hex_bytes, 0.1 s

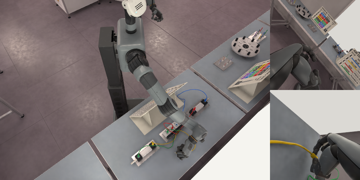R 237 1286 296, -69 72 1, -22 -20 -95, 1, tips 16 32 107, 24 53 110, 6 45 63, -14 43 56. L 153 1063 1426, -27 32 -91, -92 -35 15, 12, tips 17 -26 107, 26 -66 109, 6 -44 75, -13 -41 67. Base. Camera 1314, -3 84 54, 100 4 0

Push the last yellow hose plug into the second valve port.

7EE8337B681C88379AFFF800800800800800800800800800800800800800800800800800800DF7800800800800800800800800800800800800800800800
